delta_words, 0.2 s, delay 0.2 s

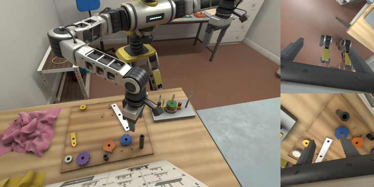R -5 470 316, 1 100 1, -40 1 -92, 59. L 371 315 692, 0 100 0, -84 0 -55, 110. Base. Camera 571, 2 71 71, 100 -2 0

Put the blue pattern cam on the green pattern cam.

R left 40 down 55 near 30 cw 2 L right 0 tipaway 0 B500500500
